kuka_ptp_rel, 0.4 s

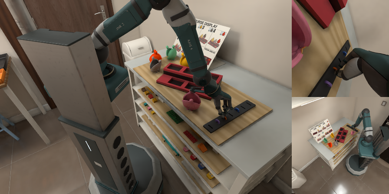R joints 73 49 109 -19 -47, 210 -551 839, -36 -32 -88, 79 -61 -11, 0, tips 15 38 124, 17 54 126, 6 43 72. Torso joints 680. Base. Camera -429 -508 1440, 67 39 -63, 44 -89 -9

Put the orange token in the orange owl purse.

PTP_REL {A1 -0.58, A2 -4.50, A3 2.34, A4 2.12, A5 0.06}
SET_thumb({thumb_x 0.2, thumb_y 2.1, thumb_z -0.4})
SET_index({index_x -0.4, index_y -0.9, index_z -0.8})
SET_middle({middle_x 0.0, middle_y 0.1, middle_z -4.1})
